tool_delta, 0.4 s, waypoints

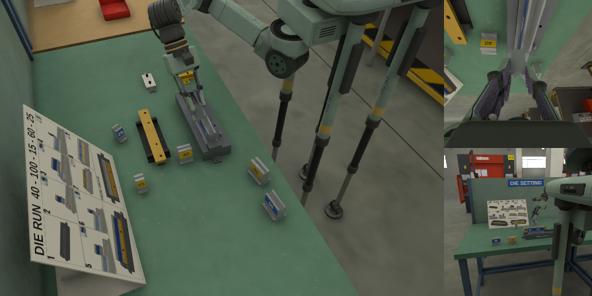R -77 663 762, 29 86 -43, 88 -7 47, 23. Base. Camera 824, 0 75 66, 100 0 0

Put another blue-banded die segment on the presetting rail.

R587531453504499511489 B500500500
